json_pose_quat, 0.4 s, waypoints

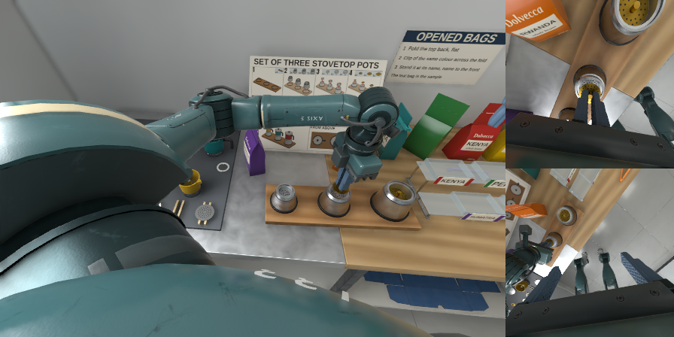R 477 -54 376, 0 0 -100, 0 -100 0, 110. L 490 148 110, 2 0 -100, -57 -82 -1, 8. Base. Head 45 47. Camera 86 56 537, 48 48 -73, 71 -71 0
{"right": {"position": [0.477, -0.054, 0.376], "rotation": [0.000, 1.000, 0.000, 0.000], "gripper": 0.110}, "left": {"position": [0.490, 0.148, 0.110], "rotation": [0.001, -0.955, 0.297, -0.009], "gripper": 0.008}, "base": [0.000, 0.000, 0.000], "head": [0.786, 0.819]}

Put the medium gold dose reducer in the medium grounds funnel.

{"right": {"position": [0.478, -0.054, 0.376]}, "left": {"position": [0.490, 0.148, 0.106], "rotation": [0.001, -0.955, 0.297, -0.007], "gripper": 0.000}}
